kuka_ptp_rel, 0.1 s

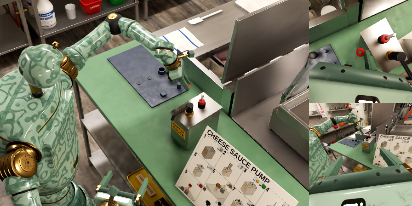R joints 43 46 8 108 -92 103 -72, 437 -249 351, 17 97 -19, 98 -16 11, 110. L joints 120 61 -107 102 -124 85 23, 569 349 217, 48 5 -88, 8 -100 -1, 25. Torso joints 329. Base. Camera 641 -960 1450, -11 69 -72, 99 15 -1

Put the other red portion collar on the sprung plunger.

R: PTP_REL {A1 0.05, A2 0.00, A3 -0.02, A4 0.00, A5 -0.01, A6 0.00, A7 0.03}
L: PTP_REL {A1 1.17, A2 -3.18, A3 -0.34, A4 -2.82, A5 2.65, A6 -0.30, A7 -2.34}
L: GRIP(1.2)
